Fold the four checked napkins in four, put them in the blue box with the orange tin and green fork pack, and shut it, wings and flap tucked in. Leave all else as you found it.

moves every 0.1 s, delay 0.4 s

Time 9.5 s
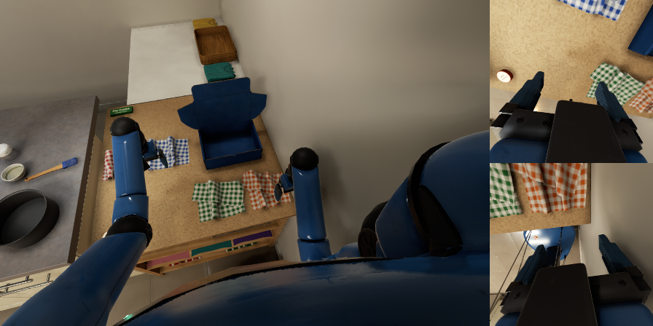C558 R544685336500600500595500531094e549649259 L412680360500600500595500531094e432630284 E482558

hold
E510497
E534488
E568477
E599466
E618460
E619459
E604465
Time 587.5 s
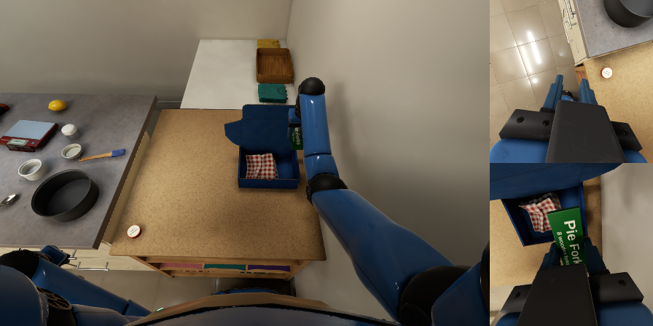C554 R553657399500600509600500498044e554620317 L371662281462591519546500589031e455650240 E497554

R500522500e500520500 L500522500e502520499
R500519499e500520500 L500520500e500520500
R500519499e500520500 L500520499e500520500
R500520500e500520501 L500520499e500520500
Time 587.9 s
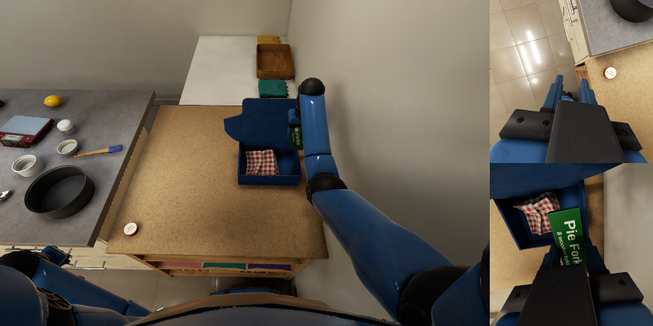C554 R553658399500600509600500498044e554620316 L371663281462591519546500589031e456650240 E497554

R500519500e500519501 L500519500e499520500
R500518500e500519501 L500519500e499520500
R500520500e500520500 L500520500e500520500
R500519500e500519501 L500519500e499520500
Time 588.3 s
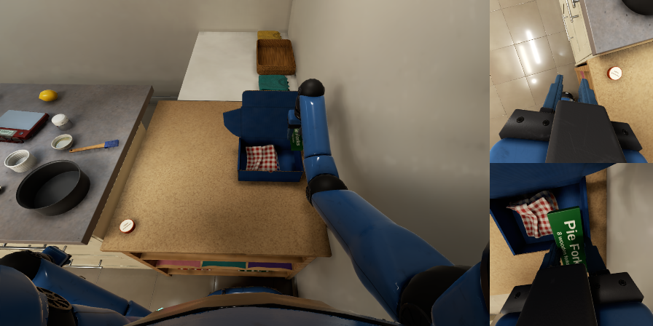C554 R553658399500600509600500498044e554620317 L371663281462591519546500589031e456650240 E497554

R500518499e500519501 L500518500e499520500
R500518500e500519501 L500519500e500520500
R500520500e500520500 L500520500e500520500
R500520500e500520500 L501520499e500520500
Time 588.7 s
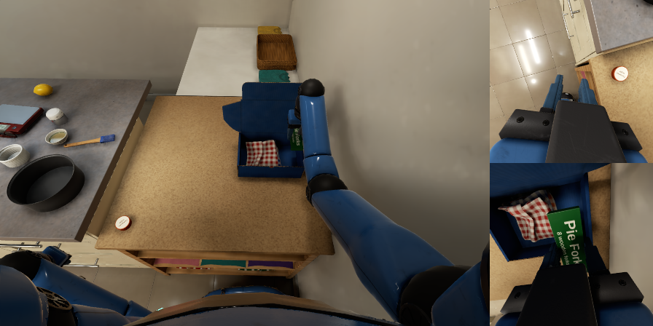C554 R553658399500600509600500498044e554620316 L371663281462591519546500589031e456650240 E497554

R500520499e500520500 L500520499e500520500
R500519500e500519500 L500519500e500520500
R500518500e500519501 L500518500e499520501
R500514500e500519502 L500515500e497521502
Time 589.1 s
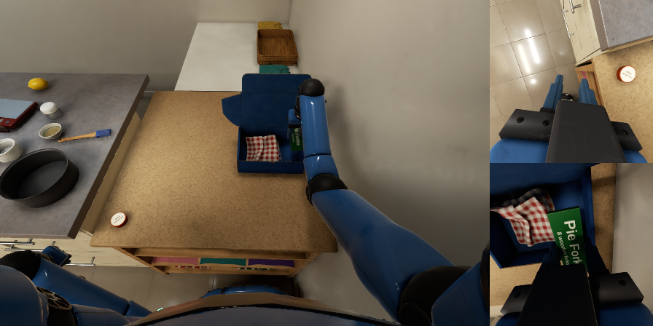C554 R553658399500600509600500498044e554620317 L371663281462591519546500589031e456650240 E497554

R500508500e500514502 L500509500e496516502
R500503500
hold
hold
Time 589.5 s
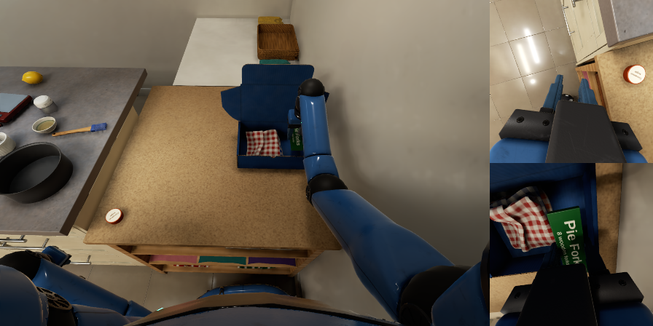C554 R553657399500600509600500498044e554620317 L371662281462591519546500589031e455650240 E497554

hold
hold
R500503501499500500500
R499505502498500500500
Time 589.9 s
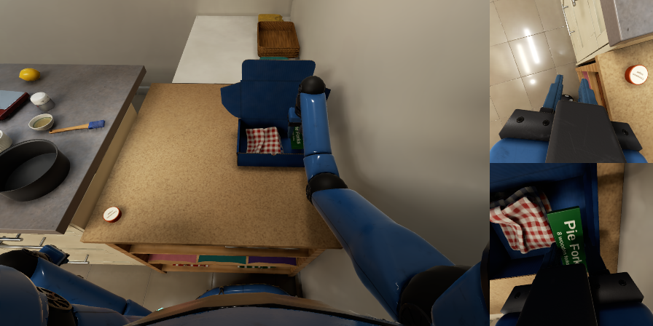C554 R553656399500600509600500498044e554619317 L371661281462591519546500589031e455650240 E497554

R499508504497500500500
R499511505496500500500
R499513504496500500500
R499516503496500500500
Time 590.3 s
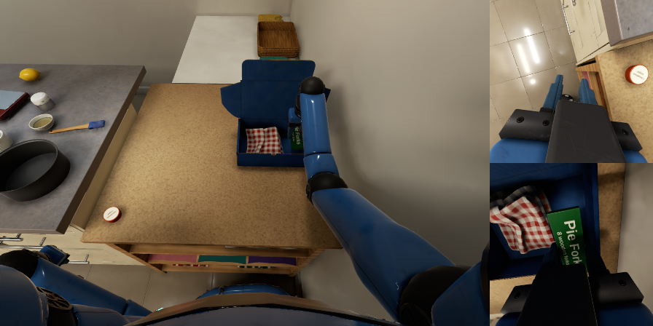C554 R553658400500600507600500498044e554618318 L371661281462591519546500589031e455650240 E497554

R500517502497500500500
R500517501
R500516500
R500517499
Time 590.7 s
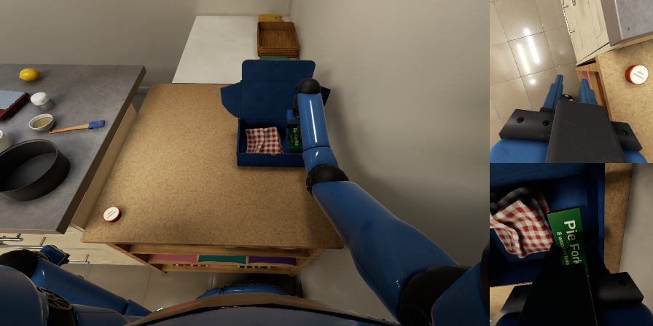C554 R552664402500600501600500498044e554614322 L371661281462591519546500589031e455650240 E497554

R500518499
R500518500
R500516500
R500513500
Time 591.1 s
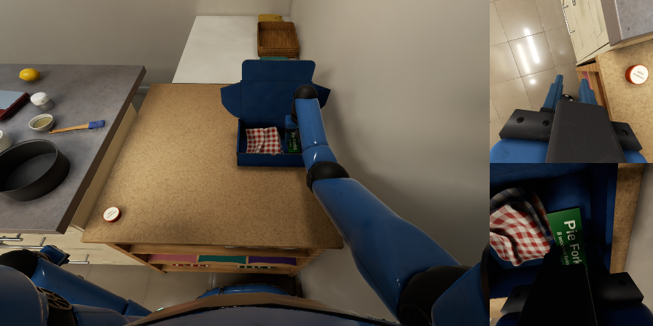C554 R552672402500600500600500498044e554613322 L371661281462591519546500589031e455650240 E497554

R500509500
R500506500
hold
R500501500
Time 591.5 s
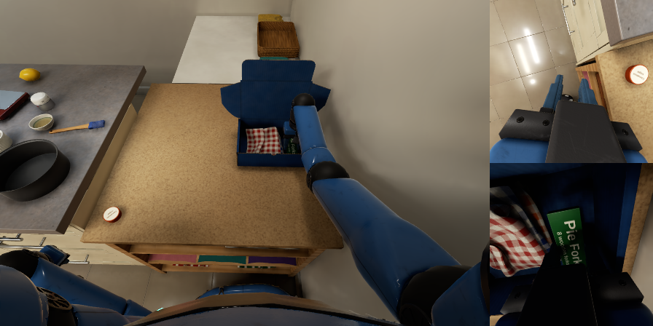C554 R552679402500600500600500498044e554613322 L371661281462591519546500589031e455650240 E497554

hold
hold
hold
R500501500
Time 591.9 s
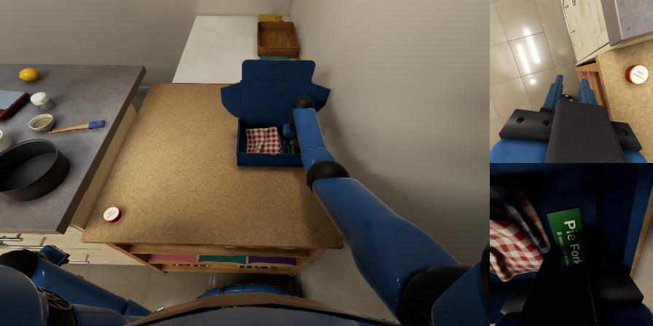C554 R552681402500600500600500498044e554613322 L371661281462591519546500589031e455650240 E497554

R500502500
R500503499
R500503499
R500503500
R500503500
hold
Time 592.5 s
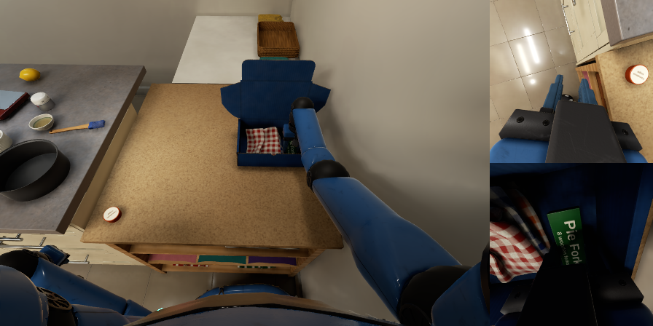C554 R552682402500600500600500498044e554613322 L371661281462591519546500589031e455650240 E497554

hold
R500500500
hold
hold
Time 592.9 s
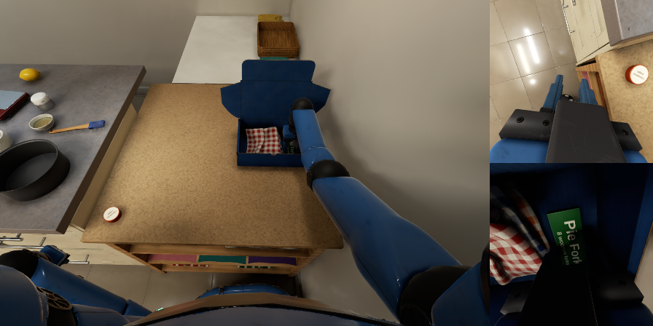C554 R552682402500600500600500498044e554612323 L371661281462591519546500589031e455650240 E497554

hold
R500500500500500500507
R500501499
hold
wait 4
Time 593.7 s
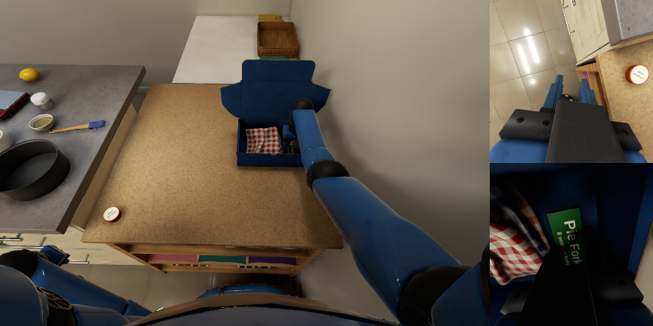C554 R552683402500600500600500498051e554613322 L371661281462591519546500589031e455650240 E497554

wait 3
R500496500
R500492500
R500487500
R500482500499500499500
R500478500
R500476501
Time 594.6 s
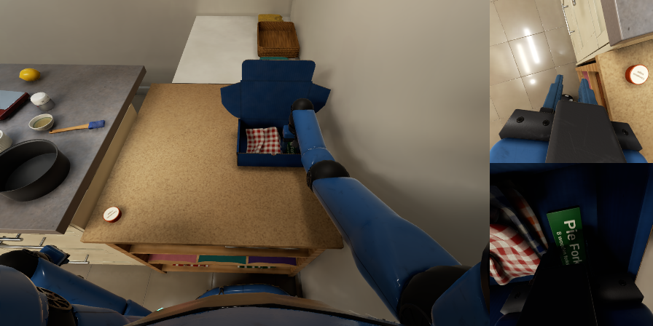C554 R552681402500600500600500498051e554613322 L371661281462591519546500589031e455650240 E497554

R500476500
R500475499501500500500
R498476497503500500500
R497478494504500500500
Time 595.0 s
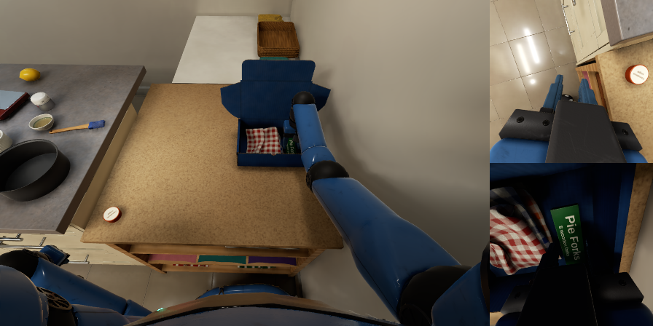C554 R552673402501600500600499498051e554613322 L371661281462591519546500589031e455650240 E497554

R496480492504500501500
R496483491503500501500
R497488493502500500500
R498493495502500500500
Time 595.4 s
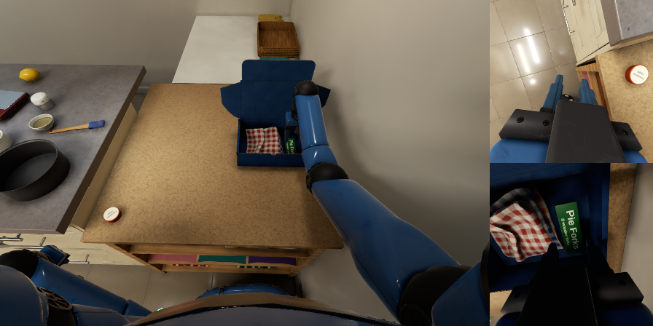C554 R552662401501600503600500498051e553616320 L371661281462591519546500589031e455650240 E497554

R499497498
R499499500
hold
hold
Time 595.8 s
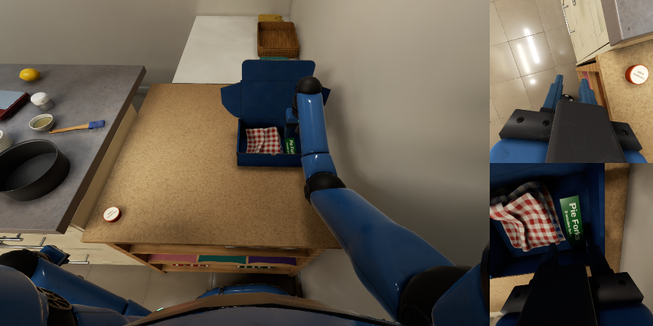C554 R550656398500600508600500498051e553620316 L371661281462591519546500589031e455650240 E497554

hold
B500507500
B500518500
R498499499 B500530499
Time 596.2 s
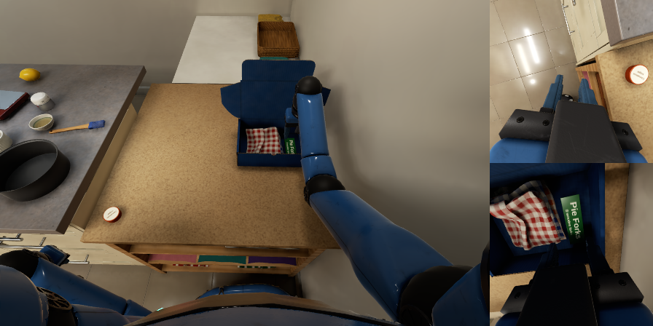C554 R550655398500600508600500498051e553620316 L371661281462591519546500589031e455650240 E497554

B500539499
B500547500
B500551500
B500552499
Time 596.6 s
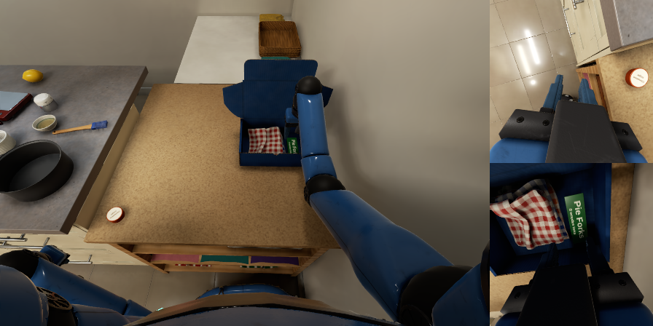C554 R549656398499600508600501498051e551620316 L370660281462590519546500589031e453650240 E497554

B500550499
B500545499
B500537500
B500527500
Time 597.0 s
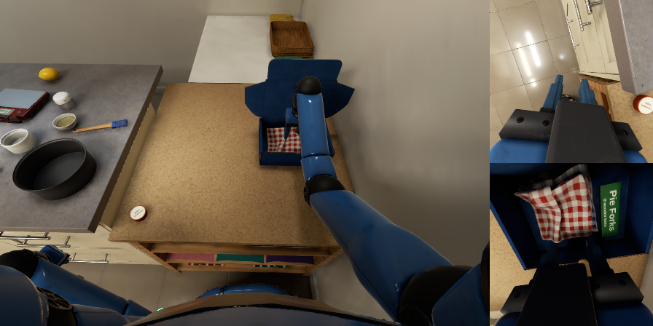C554 R550655398500600508600500498051e553620316 L372661281462591519546500589031e455650240 E497554

B500515500
hold
hold
hold
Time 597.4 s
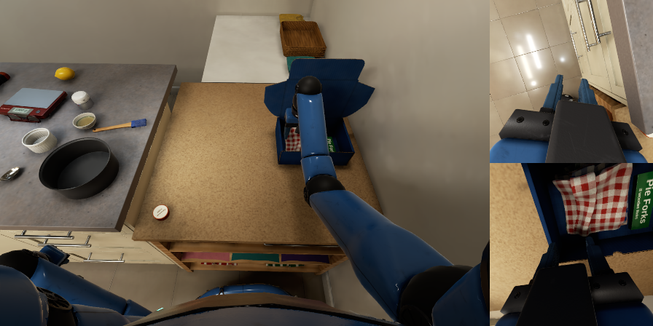C554 R551655398500600508600500498051e554620316 L372662281463591519546500589031e456650240 E497554

hold
hold
R493499498500498500500
R489500496500496500503
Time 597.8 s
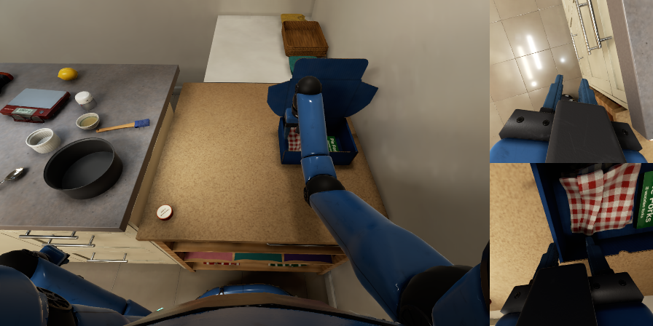C554 R550656397500600508600501498051e552620316 L371661281462591519546500589031e454650240 E497554

R482500494500494500500
R475500491500492499506
R469500488500489499500
R464500487500488500503
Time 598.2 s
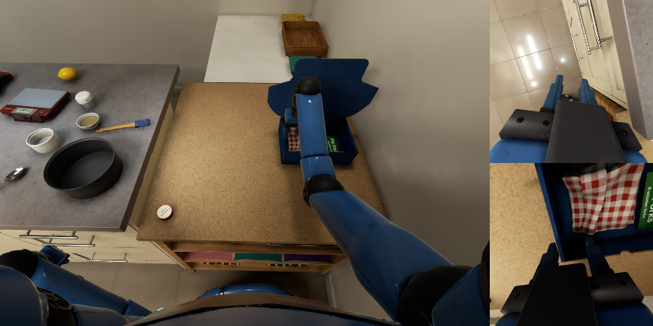C554 R548655397499600508600500501051e552621316 L372661281462591519546500589031e455650240 E497554

R462501486500488500500
R463501485500487499503
R464501485500487500500
R464501485500487500503
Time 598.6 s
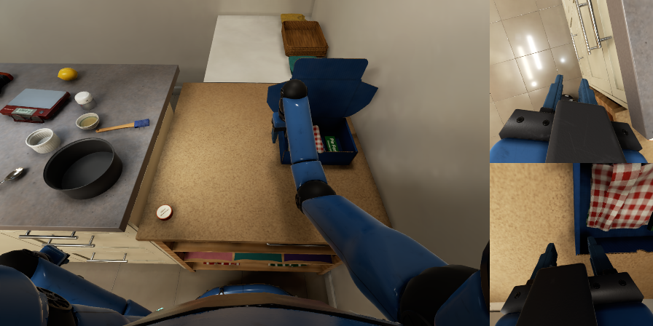C554 R534655392499600508599500517060e546623313 L371661281462591519546500589031e455650240 E497554

R464501485500488500500
R464501484500488500503
R465502483500487499500
R465502483500487499503
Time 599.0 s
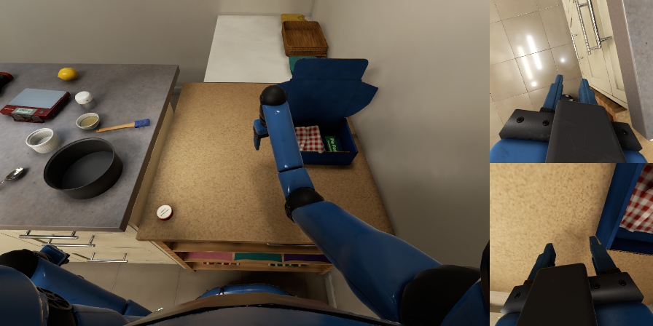C554 R518656385498600508593499536066e539626308 L371661281462591519546500589031e455650240 E497554

R466501483500488500500
R466501483500488500503
R466502482500487500500
R466502482500487500500
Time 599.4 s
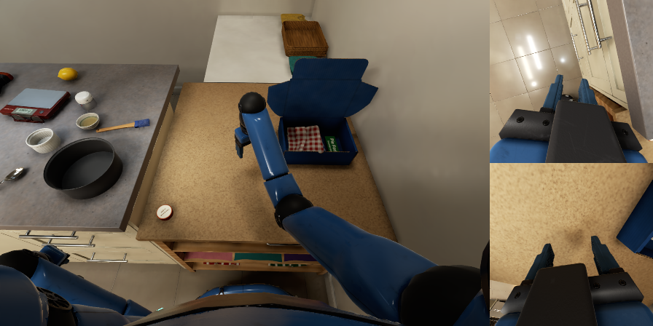C554 R502657378498600508585497553072e532627305 L371661281462591519546500589031e455650240 E497554

R467502481500488499500
R467502481499488499500
R467502481499487499500
R468502480499487500500
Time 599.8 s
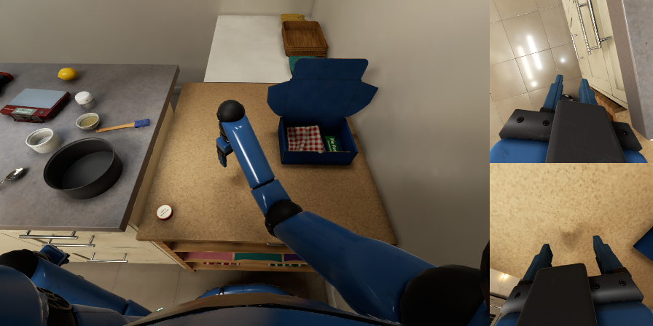C554 R487658370497600508573497569075e526628301 L371661281462591519546500589031e455650240 E497554

R468504479499488500500
R468504479499488499500
R468504478499487499500
R469504477499487499500
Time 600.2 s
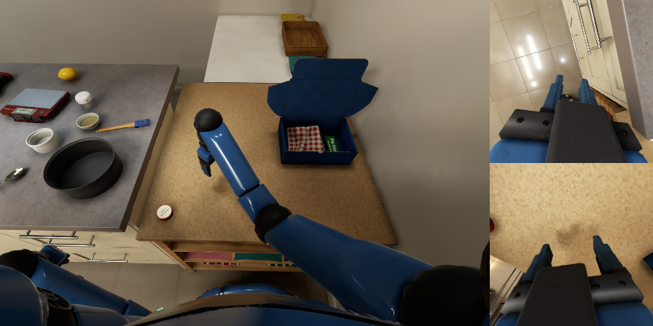C554 R472659362497600506558497582075e519627298 L371661281462591519546500589031e455650240 E497554

R469505477499488499500
R470505477499488499500
R470505476499488499500
R470505476499488500500
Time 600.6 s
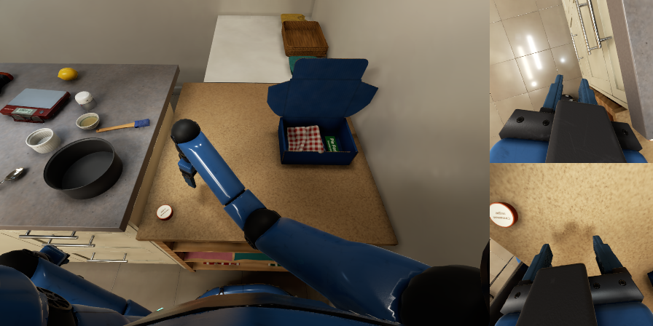C554 R458661352498600504541497591075e512625294 L371661281462591519546500589031e455650240 E497554

R470506475499487500500
R471506475499487499500
R474505477499489499500
R478505480499491500500
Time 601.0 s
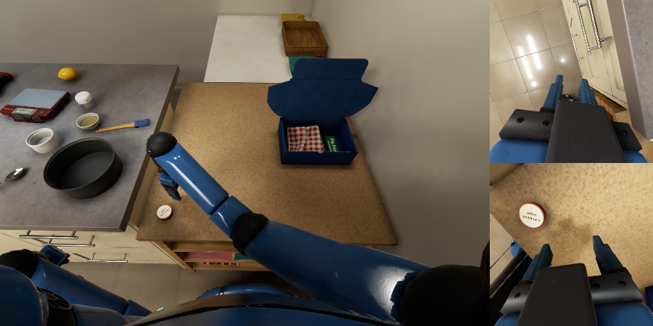C554 R444663341499600502523498597075e505623290 L371661281462591519546500589031e455650240 E497554

R484503486499493500500
R490502491499495500500
R495501495
hold
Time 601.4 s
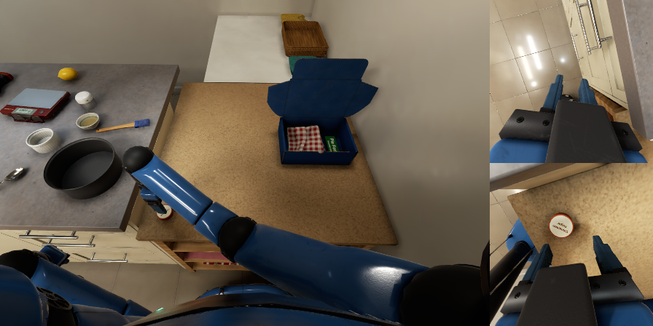C554 R433666331500600501506499600075e498619287 L371661281462591519546500589031e455650240 E497554

hold
hold
hold
hold
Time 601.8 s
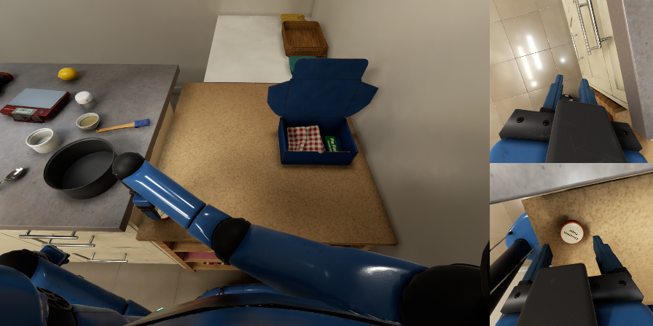C554 R430667329500600500501500600075e496618286 L371661281462591519546500589031e455650240 E497554

hold
R501500501
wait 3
R500501500
R500504500
R500507500
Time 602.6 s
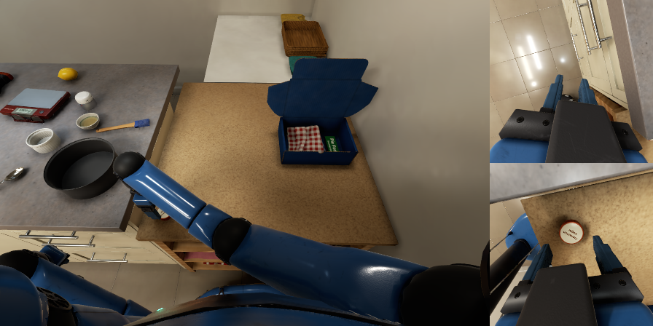C554 R430667329500600500501500600075e497618286 L371661281462591519546500589031e455650240 E497554

R500510500
R500512500
R500513499
R500514499
R500514500501500500497
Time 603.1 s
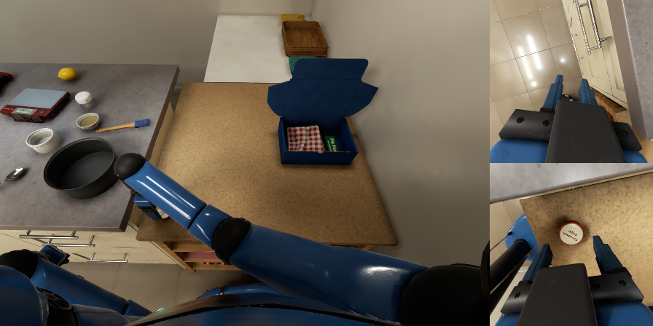C554 R430669329500600500501500600075e497618286 L371661281462591519546500589031e455650240 E497554

R500514500
R501514500500500500500
R501513500
R500510500
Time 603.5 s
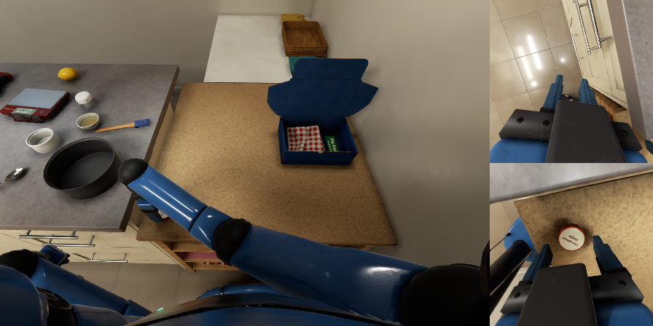C554 R430675329500600500501500600075e497619286 L371661281462591519546500589031e455650240 E497554

R500507500
R500505500
hold
hold
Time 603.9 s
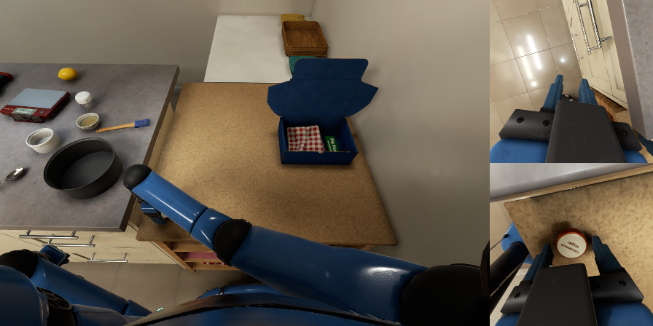C554 R430681329500600500501500600072e497619286 L371661281462591519546500589031e455650240 E497554

hold
R500500500500500500496
hold
hold
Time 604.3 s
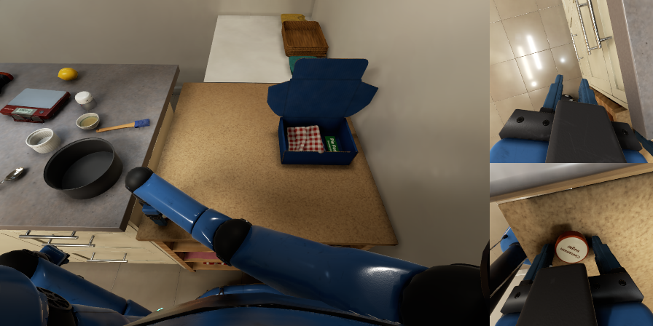C554 R430683329500600500501500600072e497619286 L371661281462591519546500589031e455650240 E497554

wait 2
R500499500500500500496
hold
R500500500500500500496
hold
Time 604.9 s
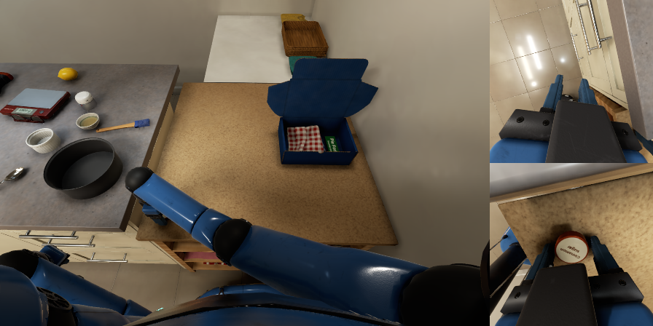C554 R430683329500600500501500600068e497619286 L371661281462591519546500589031e455650240 E497554

R500500500500500500496
hold
R500499500500500500496
hold
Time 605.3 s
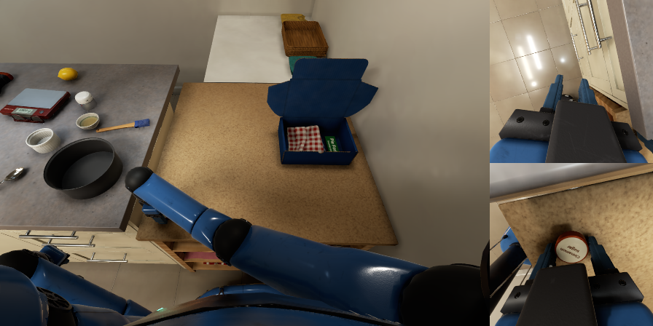C554 R430683329500600500501500600060e497618286 L371661281462591519546500589031e455650240 E497554

hold
hold
R500500500500500500496
hold
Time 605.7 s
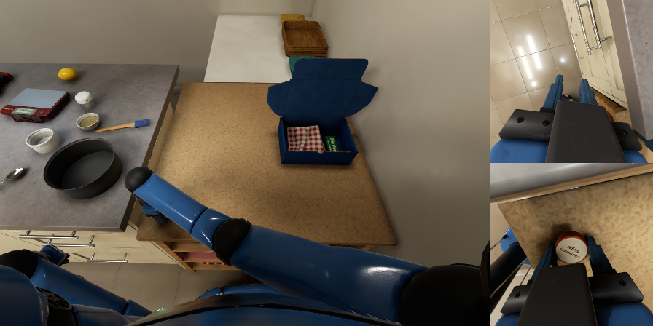C554 R430683329500600500501500600054e497618286 L371661281462591519546500589031e455650240 E497554

hold
R501494500
R503487500
R506480500
R508476502500501500500
R511476504500505501500
R515480506501509501500
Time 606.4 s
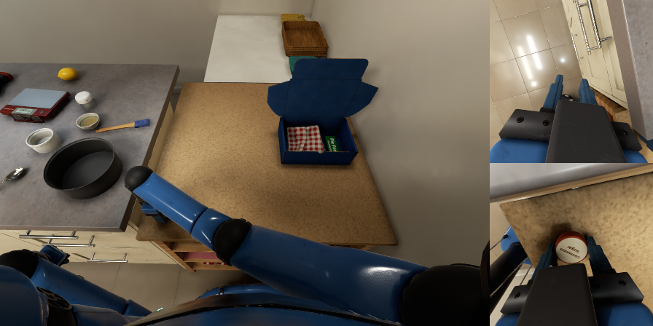C554 R430680329500600500501500600054e498619286 L371661281462591519546500589031e455650240 E497554

R519484510501511500500
R522485514501513500500
R525487518501514501500
R528487521501514501500
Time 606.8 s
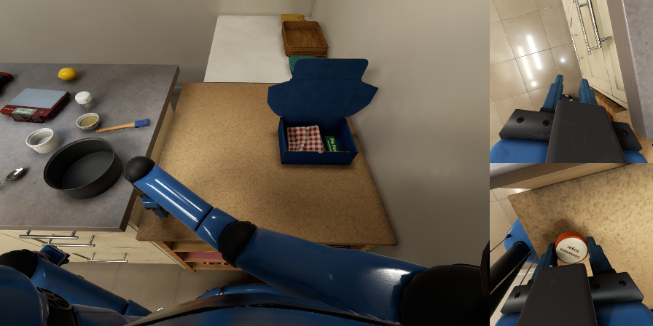C554 R435671331499600501509499600054e501623285 L371661281462591519546500589031e455650240 E497554

R530489523501513501500
R532490524501513501500
R533491525501514501500
R534491526501514501500
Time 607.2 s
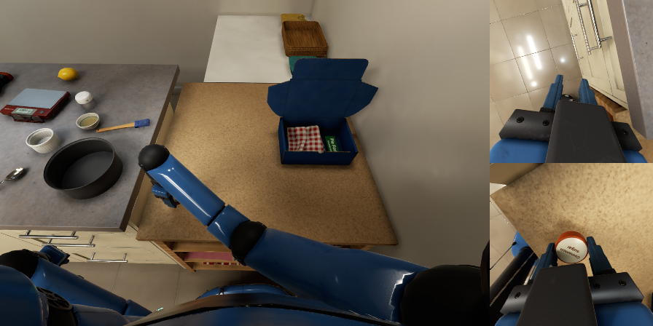C554 R446664339498600503529498596054e507626288 L371661281462591519546500589031e455650240 E497554

R534492527501514501500
R534494526501514501500
R534495524501513501500
R534496523501513501500
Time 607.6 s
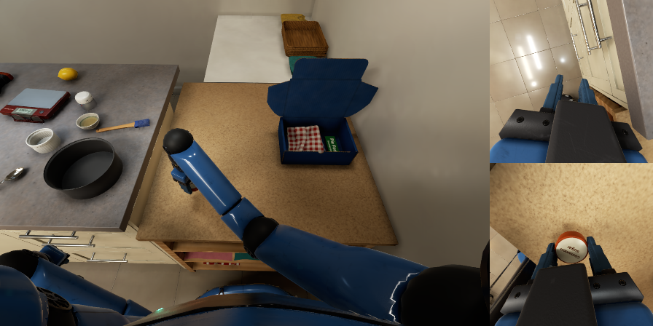C554 R461660350496600505549497587054e515628292 L371661281462591519546500589031e455650240 E497554

R533497521501513500500
R532497519501512500500
R532497519500511500500
R532497518500511500500
